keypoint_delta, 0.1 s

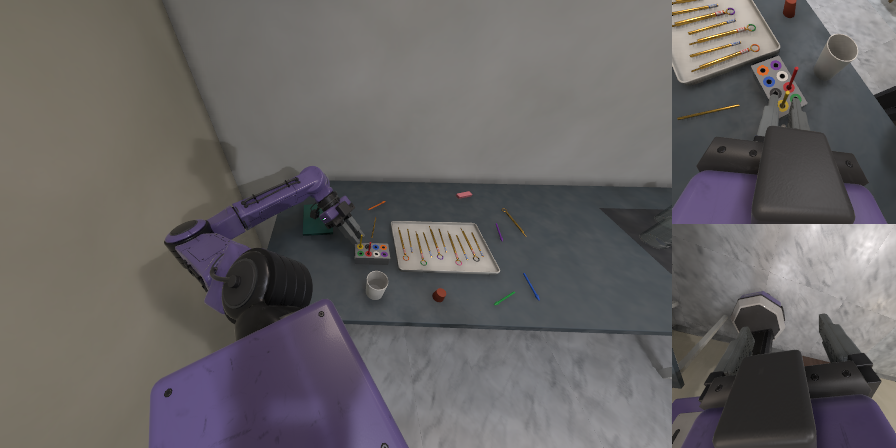R 472 375 -196, 0 100 0, 46 0 -89, 94. L 64 531 429, 61 63 -48, -62 0 -79, 18. Base. Head 63 48. Camera 1400, 0 74 67, 100 0 0

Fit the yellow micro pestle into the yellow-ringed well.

R500500500 L492490506500500500500500500
